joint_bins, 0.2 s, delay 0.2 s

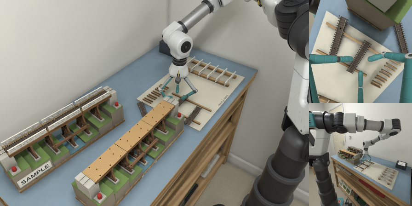R joints 62 90 -92 113 -102 63 -113, 312 -424 37, -1 1 -100, 75 -67 -1, 46, tips 0 -30 168, 25 15 168, -25 15 167. Torso joints 485. Base. Camera 500 480 817, -7 -75 -66, -100 9 0

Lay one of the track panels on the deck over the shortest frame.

127 127 128 127 127 126 128 68 128 128 128 128 128 128 128 128 128 128 128 128 128
